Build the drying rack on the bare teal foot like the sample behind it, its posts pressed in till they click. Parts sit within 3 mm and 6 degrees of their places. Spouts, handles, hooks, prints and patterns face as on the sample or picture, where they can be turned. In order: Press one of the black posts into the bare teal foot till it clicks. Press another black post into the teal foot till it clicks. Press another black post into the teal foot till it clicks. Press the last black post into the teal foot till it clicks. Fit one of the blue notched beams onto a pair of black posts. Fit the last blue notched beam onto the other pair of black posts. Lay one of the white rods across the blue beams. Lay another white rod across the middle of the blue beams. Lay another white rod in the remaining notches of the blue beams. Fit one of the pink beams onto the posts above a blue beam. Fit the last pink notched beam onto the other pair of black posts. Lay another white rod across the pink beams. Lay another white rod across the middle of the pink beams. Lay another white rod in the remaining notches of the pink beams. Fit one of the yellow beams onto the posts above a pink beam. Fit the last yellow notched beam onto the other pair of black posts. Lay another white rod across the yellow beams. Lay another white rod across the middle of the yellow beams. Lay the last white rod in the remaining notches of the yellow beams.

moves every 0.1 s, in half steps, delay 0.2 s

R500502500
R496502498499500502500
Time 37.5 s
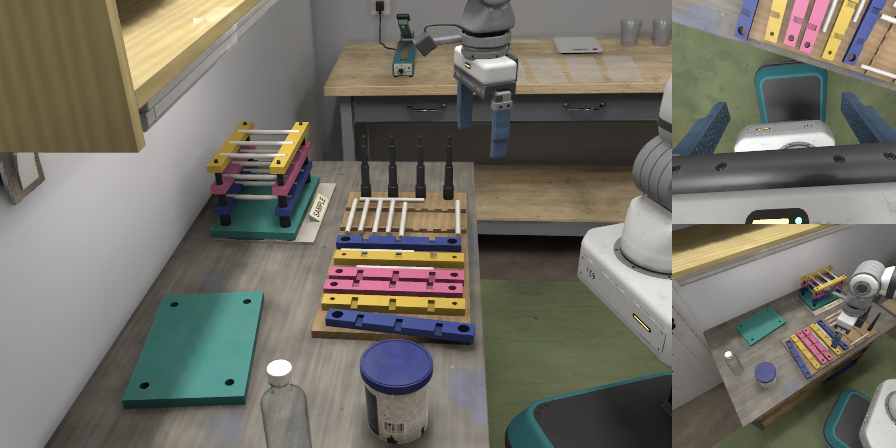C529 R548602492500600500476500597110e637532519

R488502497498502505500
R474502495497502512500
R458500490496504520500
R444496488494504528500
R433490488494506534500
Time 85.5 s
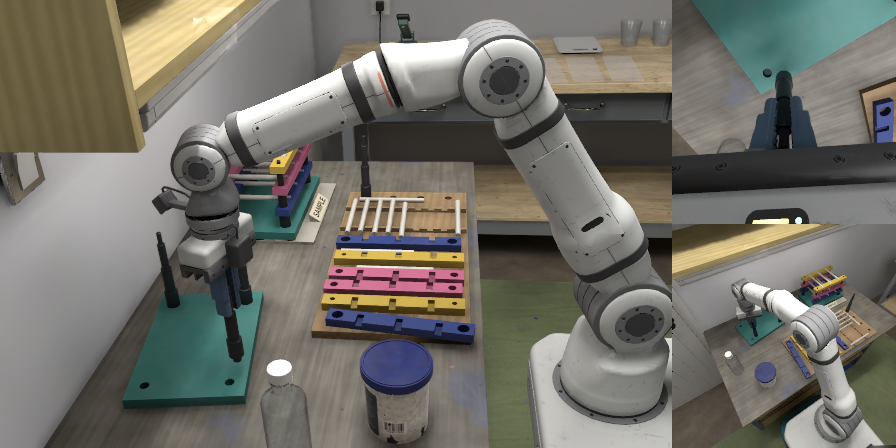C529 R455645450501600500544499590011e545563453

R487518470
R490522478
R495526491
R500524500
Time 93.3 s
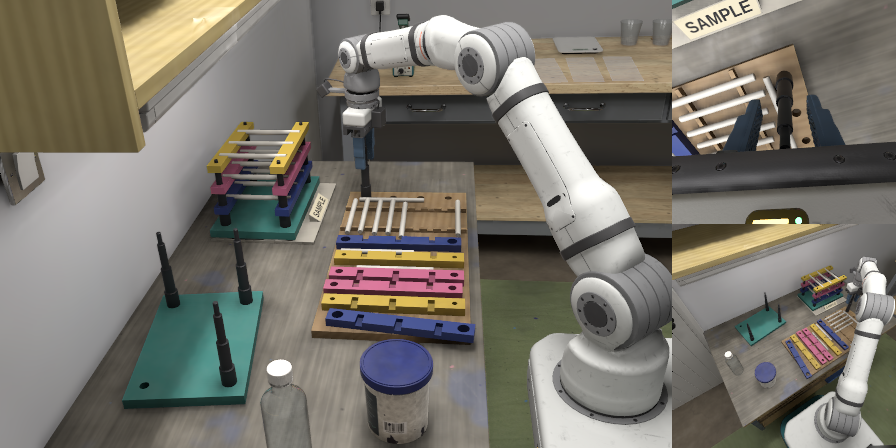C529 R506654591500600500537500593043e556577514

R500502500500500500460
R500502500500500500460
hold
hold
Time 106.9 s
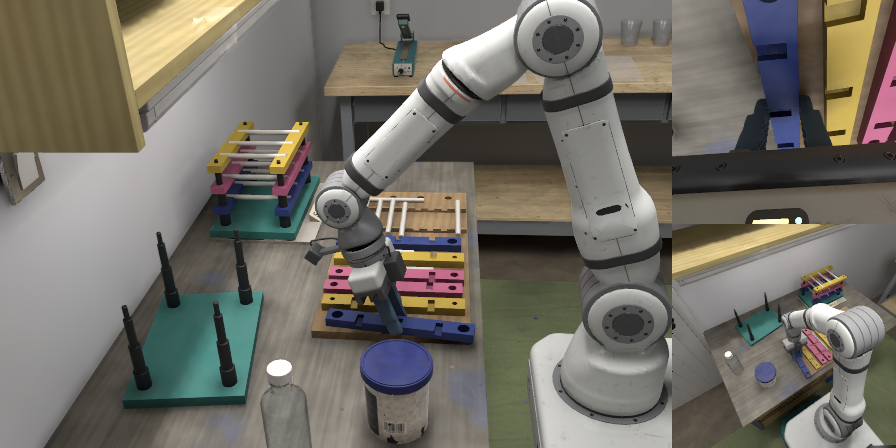C529 R516672473533594492525500597029e565554463

hold
R498492499
R496478500
R488456501
R479438502
R454428499
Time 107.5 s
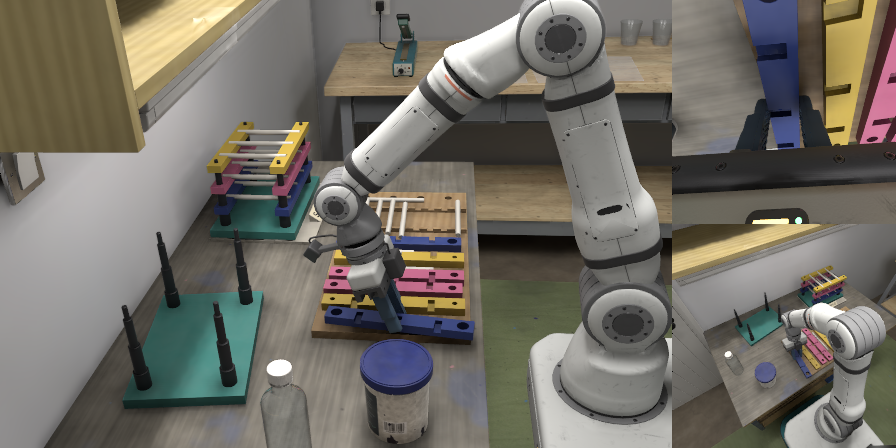C529 R516668473533594492525500597028e567553462

R429428497
R410436495
R405444493
R398450492
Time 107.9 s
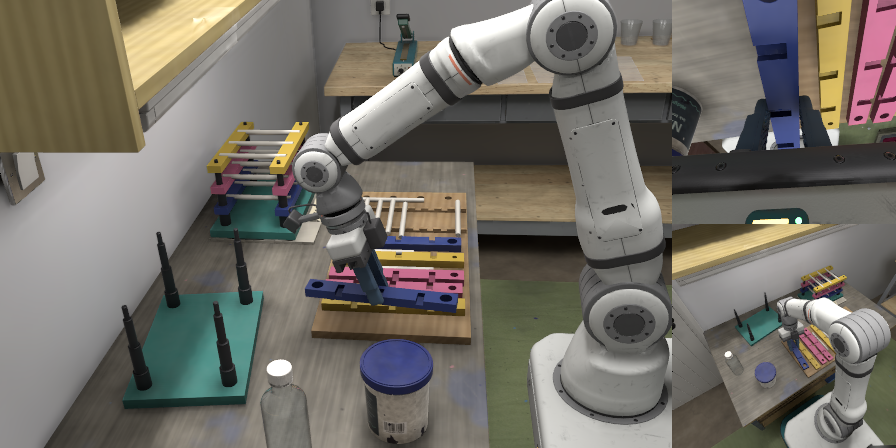C529 R505653473533594492525500597028e564554462

R397456491
R395460491
R398462492500498500500
R415470495500484500500
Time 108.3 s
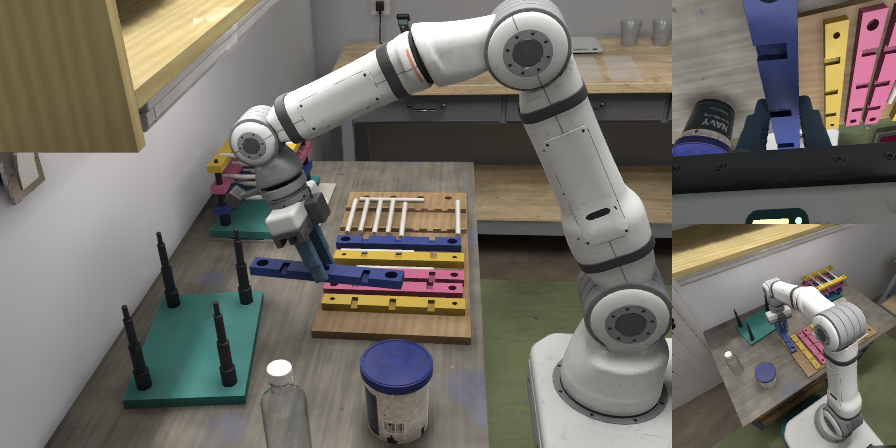C529 R483643472534594492525499597028e550560463

R434480497499470502500
R452486499499464502500
R464490502500462500500
R469494501500460500500
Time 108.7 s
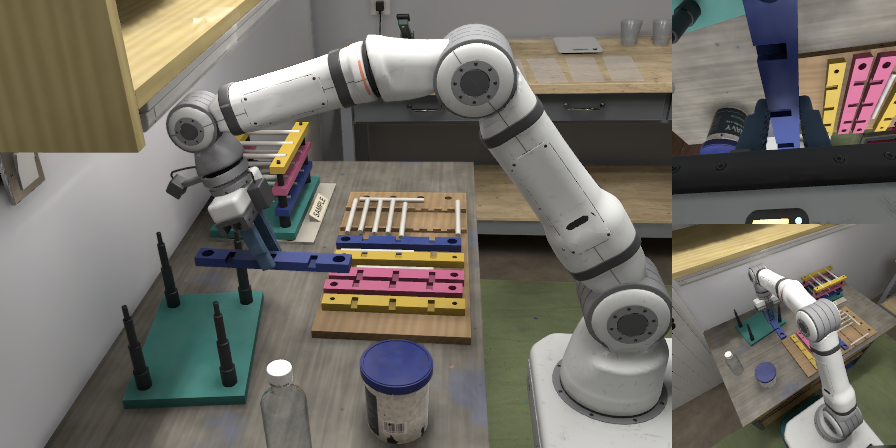C529 R467637471534594496511500599028e538568462

R470494500500460500500
R469494501500462500500
R469492501500462500500
R468494499502460501500
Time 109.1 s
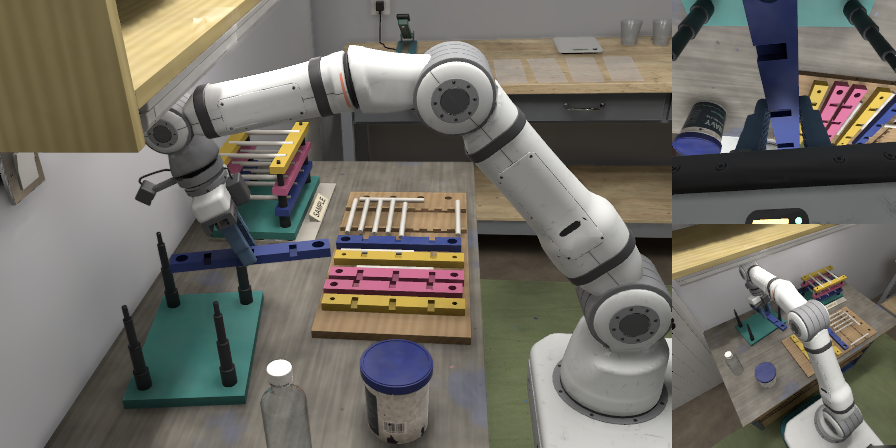C529 R460635471534594506483500599028e532572460

R467494501502460501500
R467494501500462500500
R467494501500462500500
R468494499500460500500
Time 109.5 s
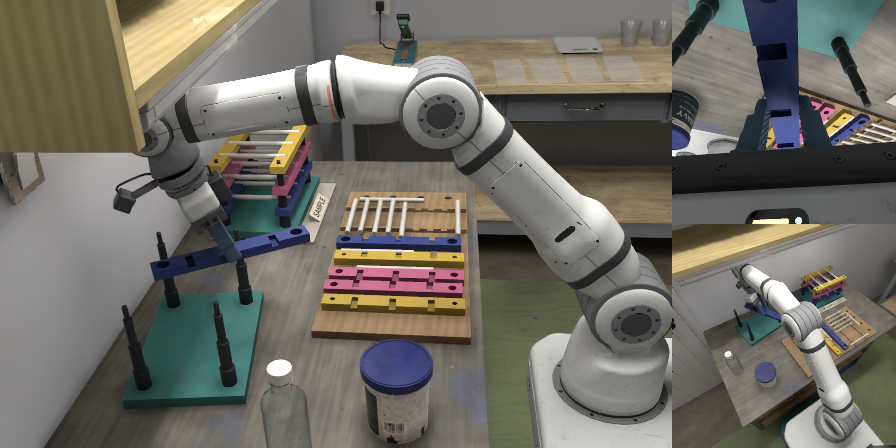C529 R453633471531594516456500590028e528575458

R466494498500460500500
R465496500500462500500
R465496500500462500500
R465496500499460502500
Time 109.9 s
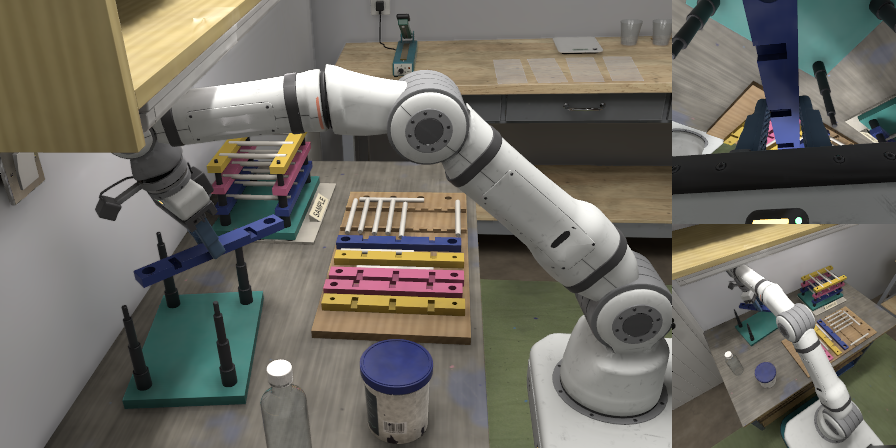C529 R446631471526594523432500574028e524579456

R465496500499460502500
R465498500502462501500
R465498500502462501500
R466500498500460500500
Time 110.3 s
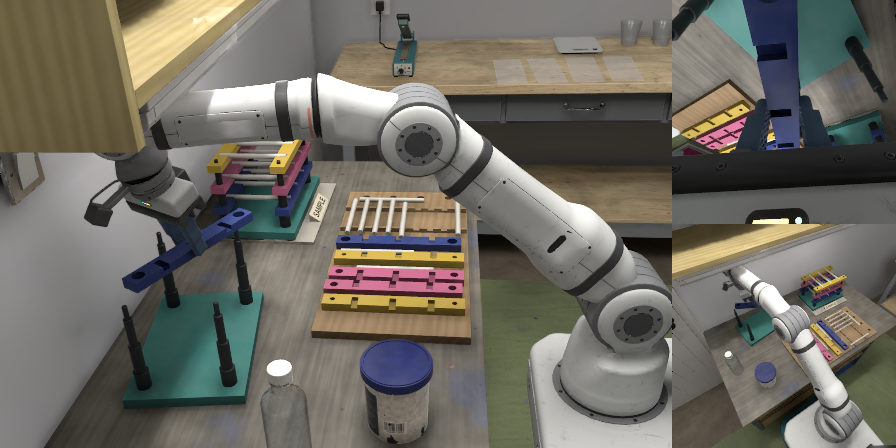C529 R438630471518594529414500552028e521582455

R464500497500460500500
R464502497500462500500
R463504499500462500500
R461504498500466500500
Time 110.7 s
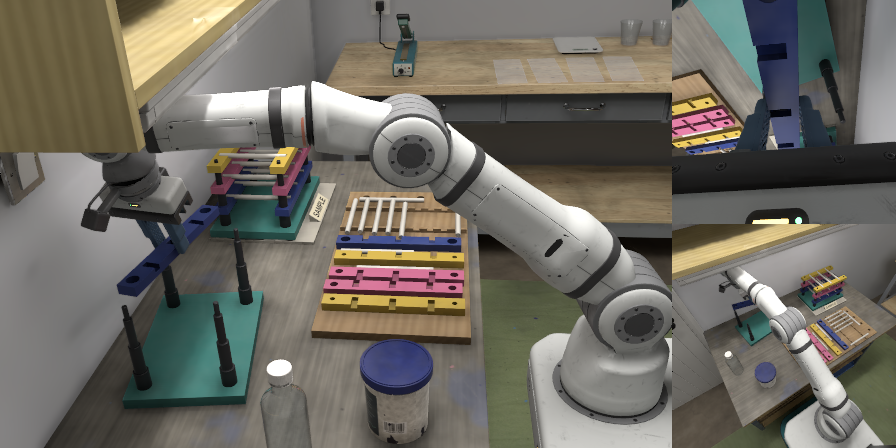C529 R431630471509594533403500526028e518585453

R462506496500472500500
R467512496500480500500
R474512499499490502500
R485508500
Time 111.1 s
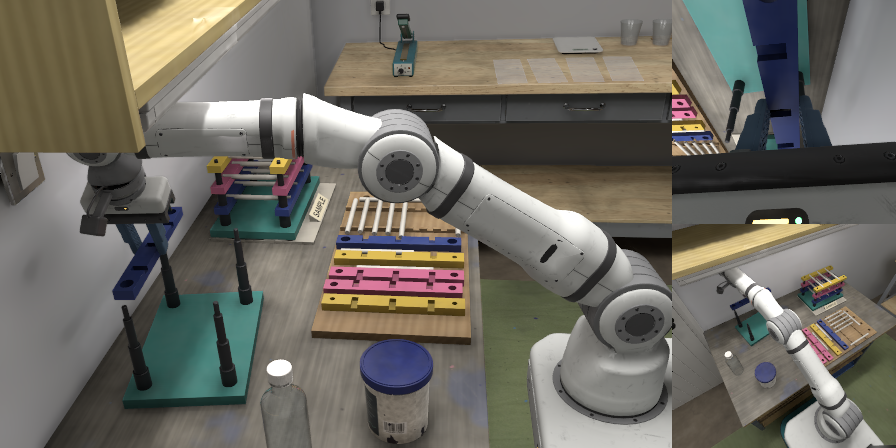C529 R423631470502594534400501503028e514591453

hold
hold
hold
R500512500500498500500
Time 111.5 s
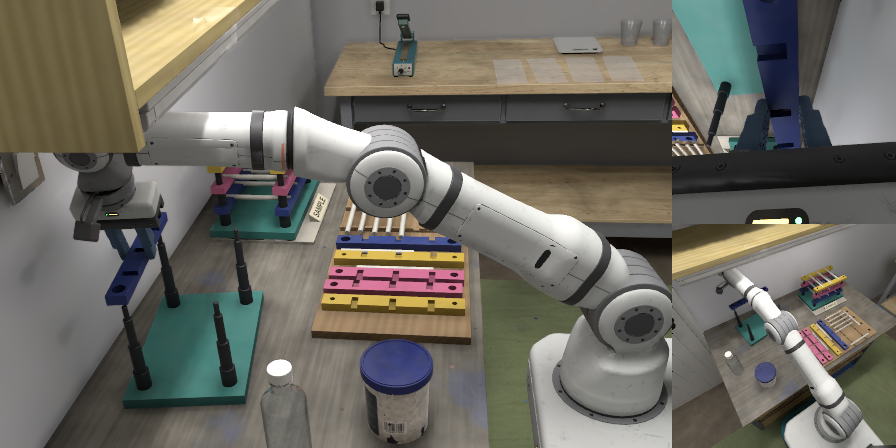C529 R420632470500594534400500500028e512593453

R503524499
R503544499
R501560498
R500572500
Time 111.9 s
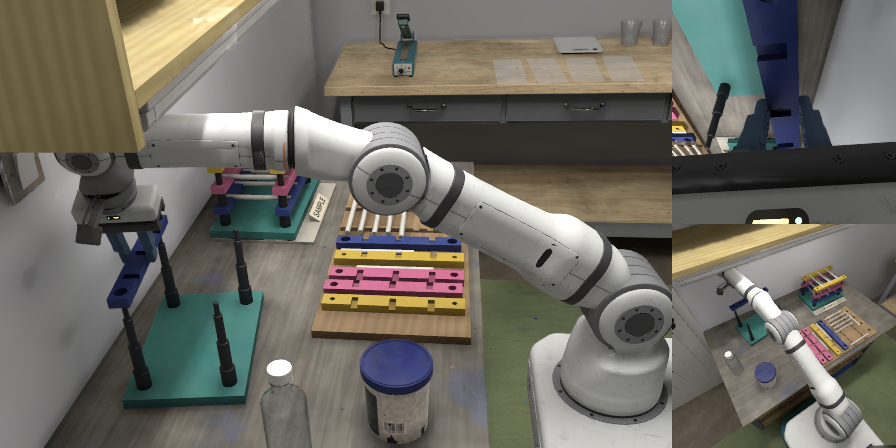C529 R421635470500594534400500500028e513591453

R500570500
R500556500
R500542500
R500530500
